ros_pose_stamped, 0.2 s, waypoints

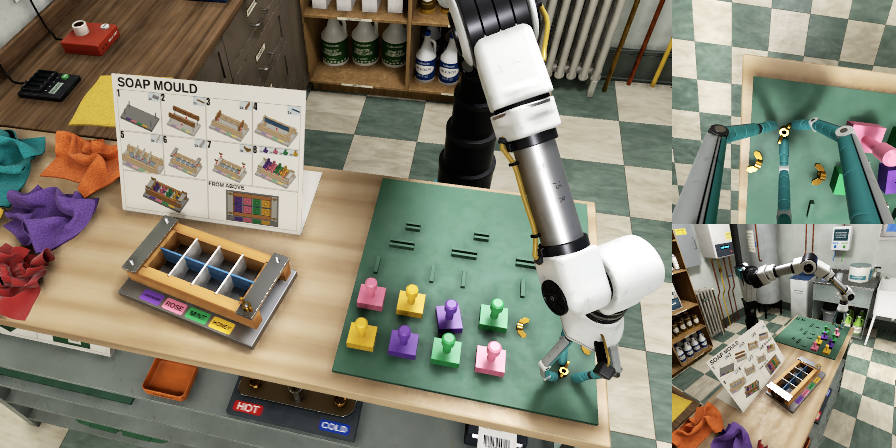R 563 -543 20, 0 0 -100, -99 -14 0, 25, tips 0 -18 199, 17 10 200, -16 10 199. Base. Camera 622 -1063 914, -49 42 -76, 70 71 -6
pose: {position: {x: 0.5631, y: -0.5426, z: 0.0203}, orientation: {x: -0.756, y: 0.654, z: -0.001, w: 0.001}}
gripper: {position: 0.0250}
thumb: {thumb_x: 0.0000, thumb_y: -0.0185, thumb_z: 0.1991}
index: {index_x: 0.0166, index_y: 0.0098, index_z: 0.1996}
middle: {middle_x: -0.0164, middle_y: 0.0096, middle_z: 0.1994}
base: {forward: 0.0000, left: 0.0000, turn_left: 0.000}

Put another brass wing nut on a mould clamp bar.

pose: {position: {x: 0.5630, y: -0.5427, z: 0.0203}, orientation: {x: -0.756, y: 0.654, z: -0.001, w: 0.001}}
gripper: {position: 0.0105}
thumb: {thumb_x: 0.0000, thumb_y: -0.0115, thumb_z: 0.1991}
index: {index_x: 0.0096, index_y: 0.0058, index_z: 0.1996}
middle: {middle_x: -0.0104, middle_y: 0.0056, middle_z: 0.1994}
base: {forward: 0.0000, left: 0.0001, turn_left: 0.000}
